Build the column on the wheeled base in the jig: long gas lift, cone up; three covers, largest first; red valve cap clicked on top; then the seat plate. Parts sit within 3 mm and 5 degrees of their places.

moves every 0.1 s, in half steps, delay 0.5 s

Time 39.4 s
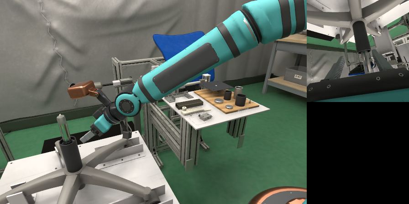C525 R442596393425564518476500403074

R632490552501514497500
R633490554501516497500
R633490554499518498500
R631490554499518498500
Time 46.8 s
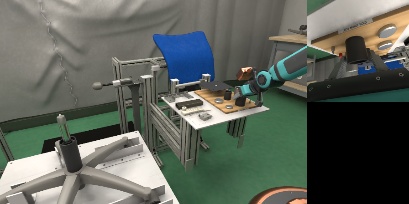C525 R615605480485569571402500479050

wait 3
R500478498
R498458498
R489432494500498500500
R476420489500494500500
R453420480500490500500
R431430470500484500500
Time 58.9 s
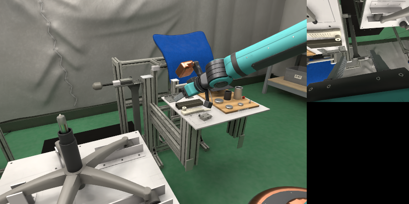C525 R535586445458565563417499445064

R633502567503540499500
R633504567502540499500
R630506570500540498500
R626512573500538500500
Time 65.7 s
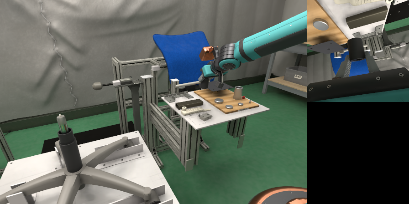C525 R558576473476564573405501468038

R378478431500468500500
R378478430500468500500
R378478430499470502500
R378476432500472503500
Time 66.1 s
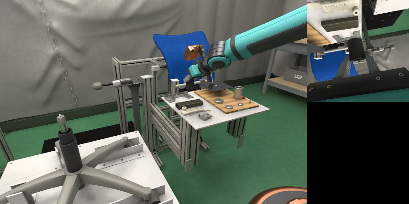C525 R536572462463564567413501451038

R380478431500472503500
R380478432499472501500
R380478430499472501500
R380478430499474501500
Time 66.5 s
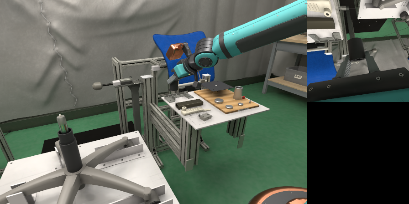C525 R515568450452564559423501436038

R380476431501474502500
R381476430501476502500
R381476433500476500500
R381478432498476501500
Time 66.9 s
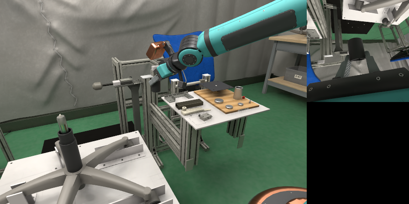C525 R494565438442564550435501424038

R381478432498476501500
R383478431499478503500
R383476430499478503500
R382478430501478502500
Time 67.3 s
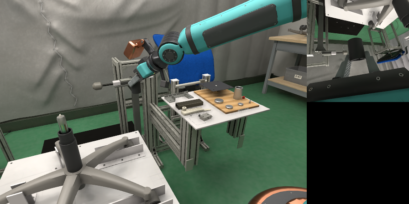C525 R473561426436564542446501416038

R382478432500478500500
R382480431500480500500
R382488432498482501500
R386498435499482503500
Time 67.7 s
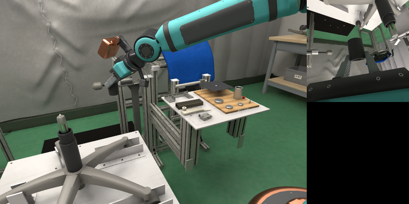C525 R452557414431564532458501409038

R401518442499484502500
R418534452501486502500
R450544471
R476544485
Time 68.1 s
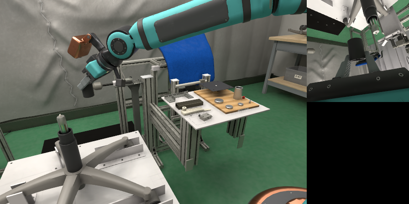C525 R431554403428565523470501405038

R497528495
hold
R504500499
hold
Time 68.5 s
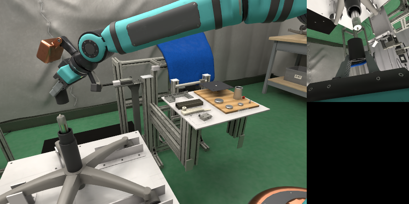C525 R414558393425564517479500402038

hold
hold
hold
R504494499
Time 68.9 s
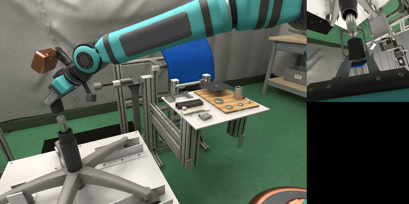C525 R412563392425564516479500402038

hold
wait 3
R504500499501500504500
R506504499502500508500
R508506498502500510500
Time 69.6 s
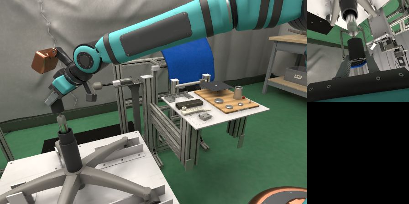C525 R412563392425564516479500402038

R507508496502500510500
R505512497
R504520497
R504532499
R502542500
R502556500
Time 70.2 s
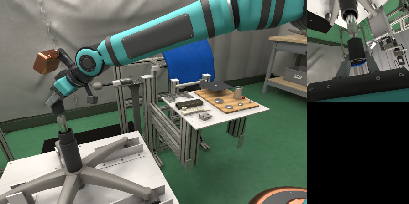C525 R413564392423561517479500402038

R502570500
R504578499
R502574500
R502560498
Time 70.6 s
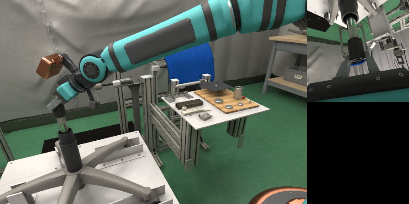C525 R413568392421559517479500402038

R502544498
R504528497
R504520499502500502500
R502512500
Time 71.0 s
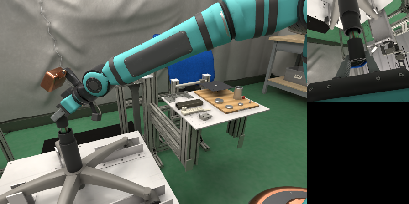C525 R413581392421559517479500402038

hold
hold
hold
R502496500
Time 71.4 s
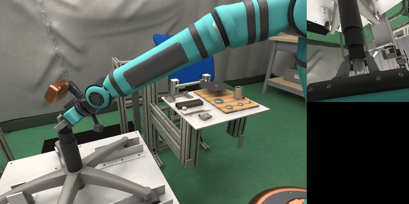C525 R413589392422560517479500402038

hold
hold
hold
hold
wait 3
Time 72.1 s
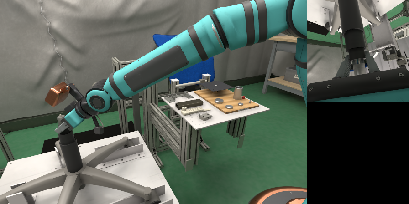C525 R413590392422560517479501402038

R502496500500500500517
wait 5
R517486494500500502500
R535476491
R560456485
R577446486
R591446495500498500500
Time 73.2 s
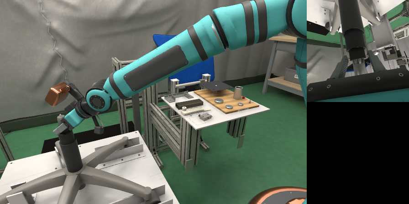C525 R413590392422560517479501402055

R600456510500494500500
R605468525500492498500
R609476534500492498500
R614484542500490498500
